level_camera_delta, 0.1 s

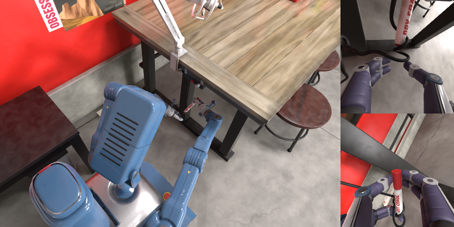R 208 1113 906, -35 29 89, 66 75 1, 14, tips 0 -16 145, 12 14 146, -12 15 147. L 102 1208 836, 68 73 3, 42 -36 -84, 26, tips 0 22 146, 12 -21 147, -12 -21 146. Camera 1491, 3 81 58, 100 -3 0

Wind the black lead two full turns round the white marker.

R495504498499497501486t500509497i500493497m500493498 L500500500t500500500i500500499m500500500
